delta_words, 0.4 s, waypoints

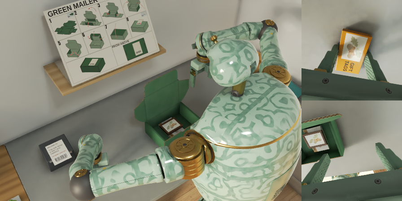R 212 997 1140, -1 100 0, 81 1 59, 94. L -247 1210 778, 0 100 -1, 98 1 18, 52. Base. Camera 1982, -1 70 71, 100 2 0

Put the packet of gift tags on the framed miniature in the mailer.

R right 0 L right 0 tipaway 0 close 5
